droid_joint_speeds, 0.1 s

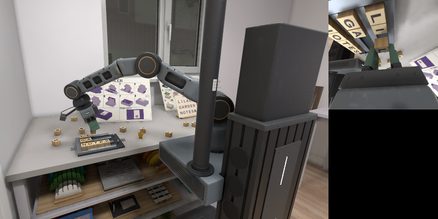R joints -55 55 61 -11 82 -32, 399 424 814, -1 -35 -94, 100 0 -1, 28. Torso joints 388. Base. Camera -454 525 1119, 85 -47 -26, -48 -88 3

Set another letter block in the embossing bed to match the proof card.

[0.00, 0.00, 0.00, 0.00, 0.00, 0.00, 0.75, 0.000, 0.000, 0.000, 0.00]
